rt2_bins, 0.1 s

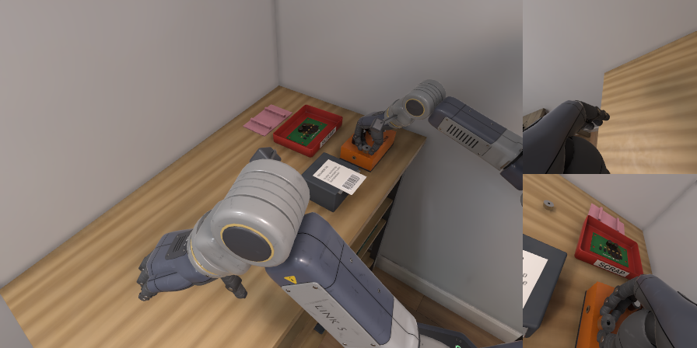R 333 -412 71, -1 1 -100, 74 -67 -1, 16, tips 14 32 124, 24 63 125, 6 63 125, -10 40 58, -21 40 53. L 553 154 277, 0 0 -100, -100 0 0, 96, tips 15 12 123, 21 -106 124, 4 -106 125, -13 -107 122, -28 -104 102. Base. Camera 377 324 697, 25 -66 -71, -96 -27 -9

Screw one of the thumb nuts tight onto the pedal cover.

0 128 127 128 127 128 89 252 128 127 128 128 129 129 128 129 129 128 128 128 128 129 127 128 128 128 128 128 128 0 128 128 128 128 128 128 128 128 128 128 128 128 128 128 128 128 128 128
